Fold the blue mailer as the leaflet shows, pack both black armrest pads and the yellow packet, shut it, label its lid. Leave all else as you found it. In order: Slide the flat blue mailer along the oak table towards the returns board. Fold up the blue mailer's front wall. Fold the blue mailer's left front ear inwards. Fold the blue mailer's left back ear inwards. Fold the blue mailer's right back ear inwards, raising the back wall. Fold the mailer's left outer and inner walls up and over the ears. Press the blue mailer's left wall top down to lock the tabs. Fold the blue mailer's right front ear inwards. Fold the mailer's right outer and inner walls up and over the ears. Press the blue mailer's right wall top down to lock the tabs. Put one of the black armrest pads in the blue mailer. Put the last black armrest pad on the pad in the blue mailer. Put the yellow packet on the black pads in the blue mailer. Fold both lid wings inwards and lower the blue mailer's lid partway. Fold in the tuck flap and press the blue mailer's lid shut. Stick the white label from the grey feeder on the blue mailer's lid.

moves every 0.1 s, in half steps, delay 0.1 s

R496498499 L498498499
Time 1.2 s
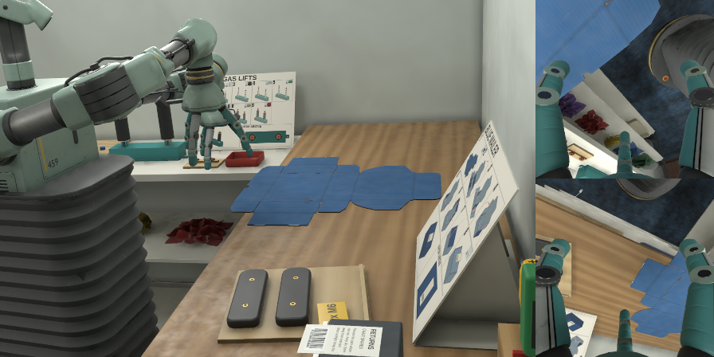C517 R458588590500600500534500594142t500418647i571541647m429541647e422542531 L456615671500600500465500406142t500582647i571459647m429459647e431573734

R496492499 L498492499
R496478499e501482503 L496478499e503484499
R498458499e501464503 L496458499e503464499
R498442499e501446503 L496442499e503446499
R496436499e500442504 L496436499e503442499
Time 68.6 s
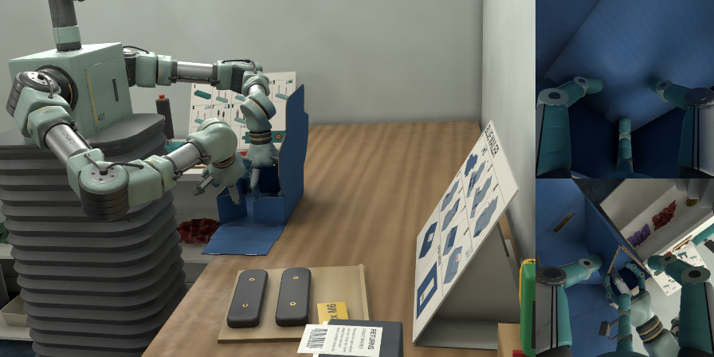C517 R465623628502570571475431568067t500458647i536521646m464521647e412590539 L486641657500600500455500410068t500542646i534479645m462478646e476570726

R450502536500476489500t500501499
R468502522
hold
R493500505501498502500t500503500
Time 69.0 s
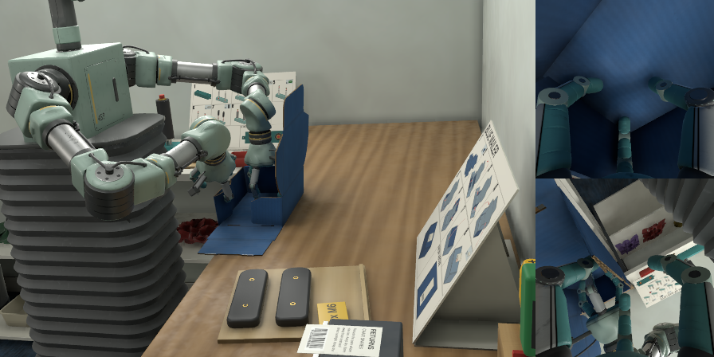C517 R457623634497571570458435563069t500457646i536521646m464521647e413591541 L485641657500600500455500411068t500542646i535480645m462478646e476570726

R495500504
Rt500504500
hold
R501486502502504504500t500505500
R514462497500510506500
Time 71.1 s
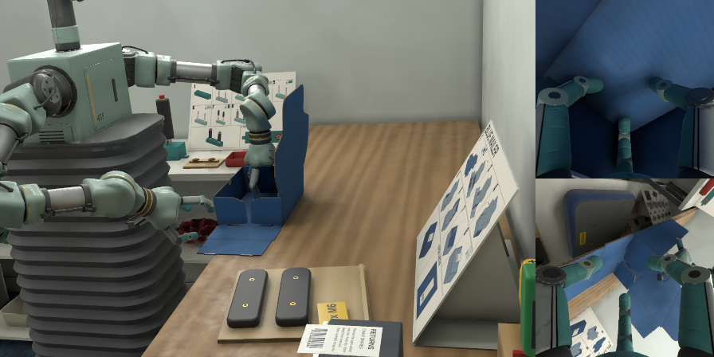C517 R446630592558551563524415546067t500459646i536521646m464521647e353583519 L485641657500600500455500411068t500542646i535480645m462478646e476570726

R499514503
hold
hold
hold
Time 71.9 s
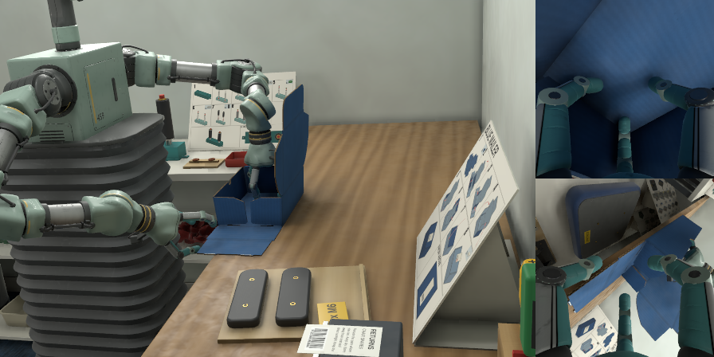C517 R447637593563548561525413543067t500459646i536521646m464521647e352587521 L485641657500600500455500411068t500542646i535480645m462478646e476570726

R540484508489492489500
R522466511479482480500
R498454516466472469500
R488452518457464459500
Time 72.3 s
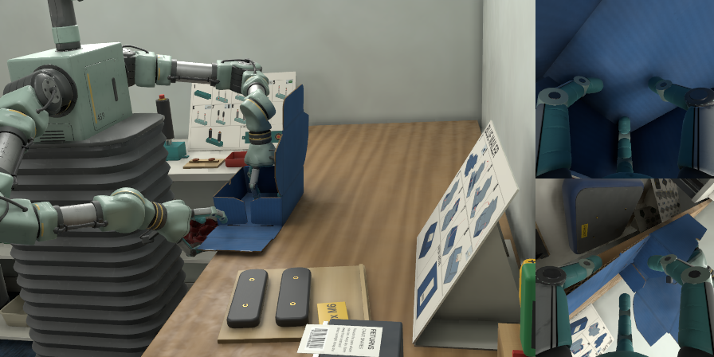C517 R453635594563548561517415550067t500459647i536521646m464521647e357592523 L485641657500600500455500411068t500542646i535480645m462478646e476570726

R482460518453458454500
R481470516455454453500e512458482
R481476516455454453500e513460484
R483478516457454453500t500502500
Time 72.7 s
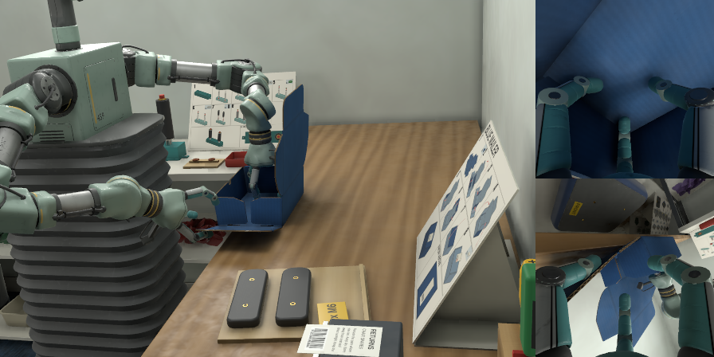C517 R449629597560548564476435572068t500457647i536521646m464521647e358585520 L485641657500600500455500411068t500542646i535480645m462478646e476570726

R485480517456454451500
R486484514458452450500t500503500
R488486513460452449500
R490488513462452449500
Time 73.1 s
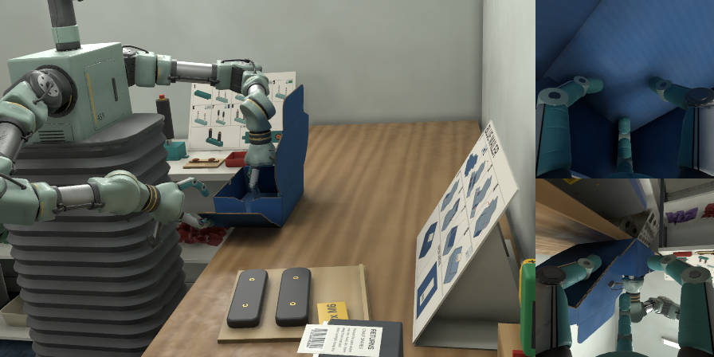C517 R447627599557548567445461574068t500458647i536521646m464521647e360581518 L485641657500600500455500411068t500542646i535480645m462478646e476570726

R495490513462452449500t500503499
R496492512463452446500
R500494511463452446500
R503496512463450446500
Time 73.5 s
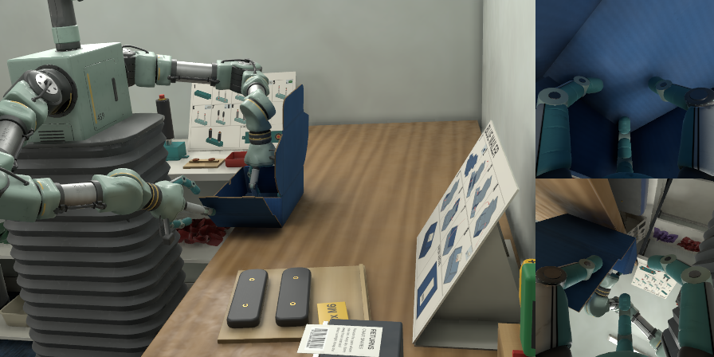C517 R446625601552546572419498559067t500459646i536521646m464521647e362579518 L485641657500600500455500411068t500542646i535480645m462478646e476570726

R506498510465452445500
R511500511465452445500
R517502510467452445500
R522504511468452444500
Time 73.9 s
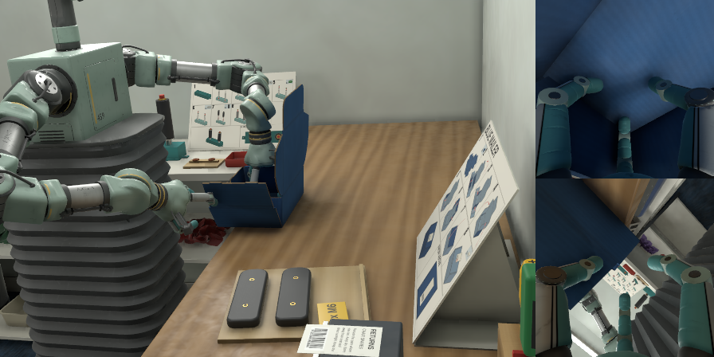C517 R447625602544546577412539527066t500460646i536521646m464521647e365582519 L485641657500600500455500411068t500542646i535480645m462478646e476570726

R524504512468452444500t500500501
R526504511470452441500
R531504513470454441500t500498500
R536504514471454440500t500498500
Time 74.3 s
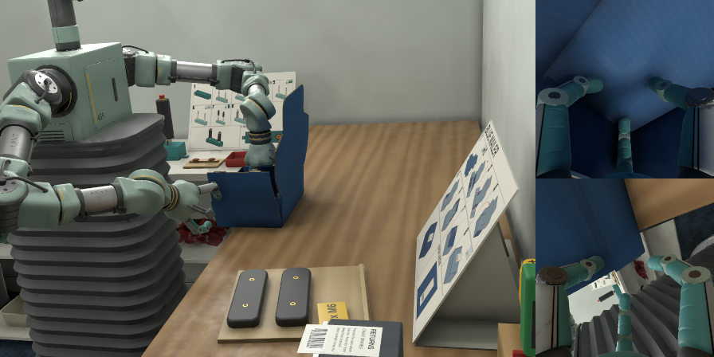C517 R451626604539546580425566498066t500461647i536521646m464521647e369585520 L485641657500600500455500411068t500542646i535480645m462478646e476570726

R538504515474454441500t500497500
R540504514475454443500
R539502516478458451500t500497500
R537498517482462460500t500497501
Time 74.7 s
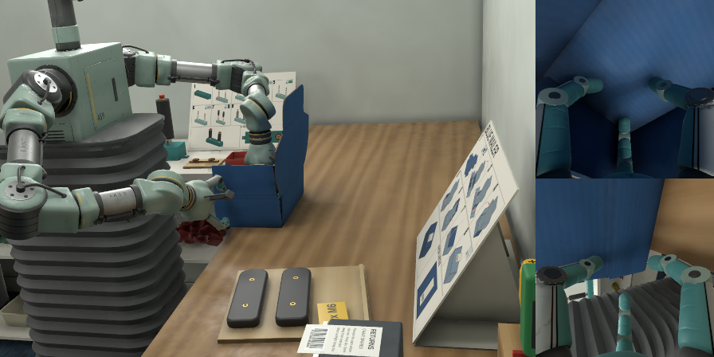C517 R458627606532547583459585468067t500459646i536521646m464521647e378591524 L485641657500600500455500411068t500542646i535480645m462478646e476570726

R533496517485468469500
R531496518486472476500
R528498521484478483500
R527502528478482489500
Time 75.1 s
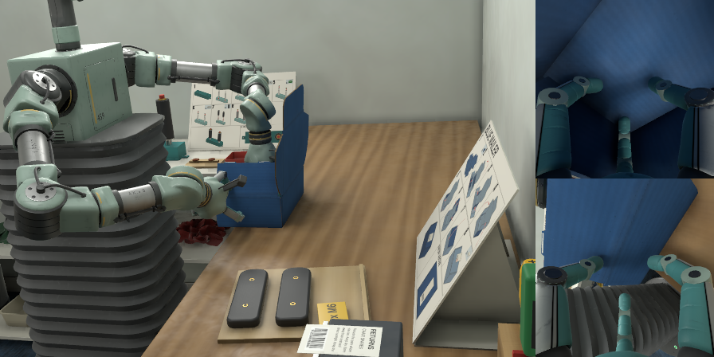C517 R463627608525548584479587456066t500460646i536521646m464521647e384592526 L485641657500600500455500411068t500542646i535480645m462477646e476570726

R524508531470488499500t500496501
R519512531459492506500t500496501
R516518528445496514500
R514520523437500515500
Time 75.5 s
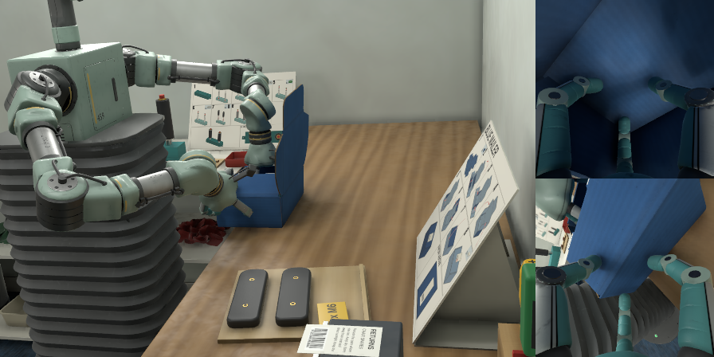C517 R466629612519565574484576437069t500457647i536521646m464521647e398588529 L485641657500600500455500411068t500542646i535480645m462477646e476570726

R510516515449502512500
R506510509471502508500t500503499i497497500m504498499
Rt500508498i493495499m508495498
hold
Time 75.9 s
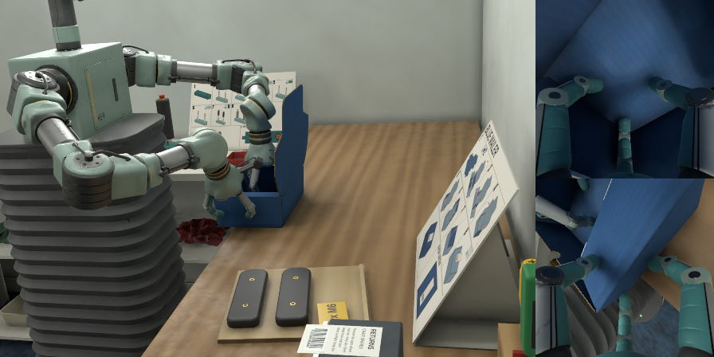C517 R468631614515580558480560422066t500456647i534521646m466520646e407582532 L485641657500600500455500411068t500542646i535480645m462478646e476570726

hold
hold
hold
R500506506484502504500
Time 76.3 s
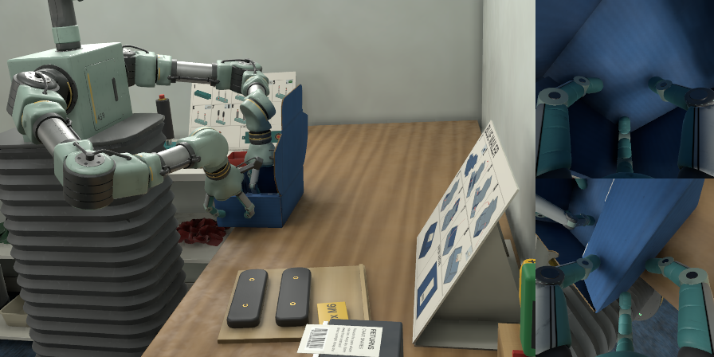C517 R468631613515581557480559422063t500457646i531521646m469519645e407582532 L485641657500600500455500411068t500542646i535480645m462478646e476570726

R501508508469502508500
R505510511458502513500
R505510511456502514500
R504510509453502513500
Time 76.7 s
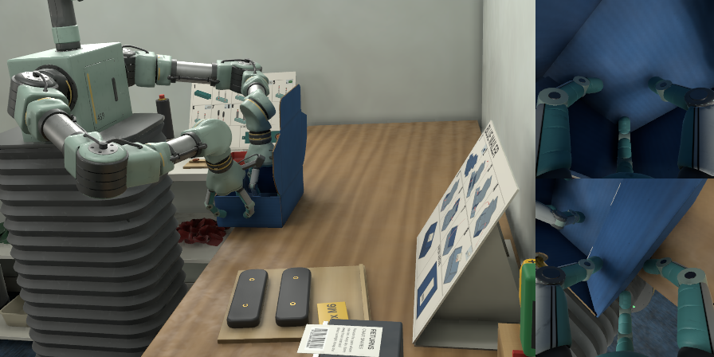C517 R468632614511591541477542412056t500461645i529519645m471518645e417576537 L485641657500600500455500411068t500542646i535480645m462478646e476570726

R501510508453500513500i500498500
R500510506453500513500
R500508504455502512500t500506500i497497500m504497500
R499506503459502510500
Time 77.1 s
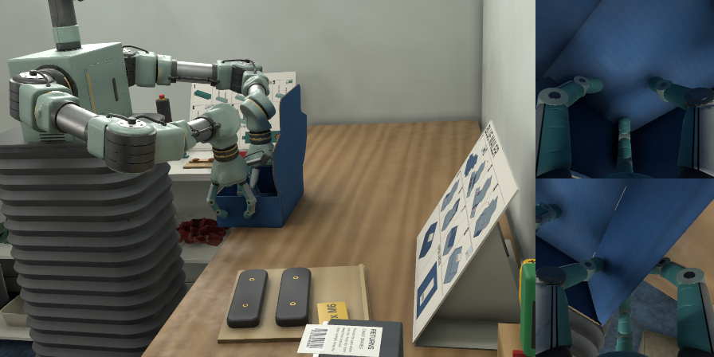C517 R468634614504599516475516404053t500463645i528517645m472517645e429568546 L485641657500600500455500411068t500542646i535480645m462478646e476570726

R500506500463502509500t500505500i496497499
R500506500469502508500t500504500i495496499m504497499
R499506498474502506500t500504500m504497499
R497504499481500506500t500504500
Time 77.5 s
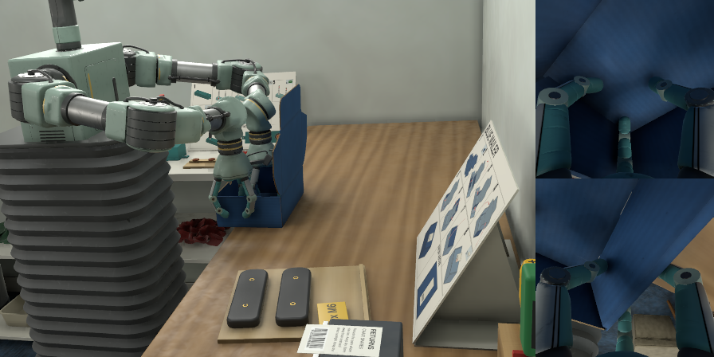C517 R468634614500600498474498403044t500467645i524515645m475515645e435564553 L485641657500600500455500411068t500543646i535480645m462478646e476570726

R497502497486500503500t500504500i498498500m503498500
R497502497t500504500i498498500m503498500
Rt500504500i497498500m503498500
R498500496498500501500t500504500m503498500
